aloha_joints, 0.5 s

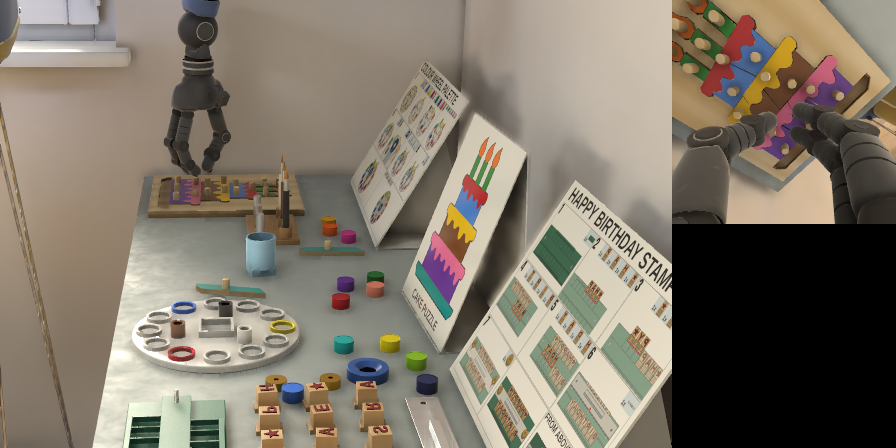R joints 83 -11 -114 97 -69 -9 -12, 488 282 72, -1 -1 -100, -87 -50 1, 16, tips 0 -20 177, 15 19 178, -15 18 178. Torso joints 824. Camera 292 -1866 648, 21 93 -31, 98 -21 2
[1.456, -0.197, -1.987, 1.689, -1.199, -0.149, -0.210, 0.10, 0.000, -0.020, 0.177, 0.015, 0.019, 0.178, -0.015, 0.018, 0.178, 0.824]

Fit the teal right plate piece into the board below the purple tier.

[1.440, -0.061, -1.906, 1.527, -1.242, -0.122, 0.224, 0.10, 0.000, -0.019, 0.177, 0.015, 0.019, 0.178, -0.015, 0.018, 0.178, 0.824]
